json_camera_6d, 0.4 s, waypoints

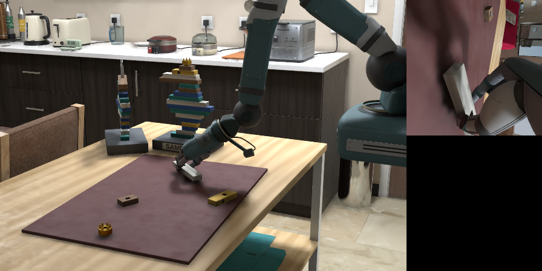R -48 86 1493, -36 55 75, -84 15 -52, 12, tips 15 27 124, 15 65 125, 6 44 68. Base. Camera 526, -1 -96 -27
{"arm": {"position": [-0.048, 0.086, 1.493], "rotation": [0.402, 0.819, -0.410, -0.840, 0.153, -0.520], "gripper": 0.012, "thumb": [0.015, 0.027, 0.124], "index": [0.015, 0.065, 0.125], "middle": [0.006, 0.044, 0.068]}, "base": [0.000, 0.000, 0.000]}

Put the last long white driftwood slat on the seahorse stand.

{"arm": {"position": [-0.079, 0.008, 1.512], "rotation": [0.406, 0.817, -0.409, -0.837, 0.153, -0.526], "gripper": 0.000, "thumb": [0.017, 0.048, 0.118], "index": [0.019, 0.045, 0.118], "middle": [0.006, 0.044, 0.064]}, "base": [0.000, 0.000, 0.001]}
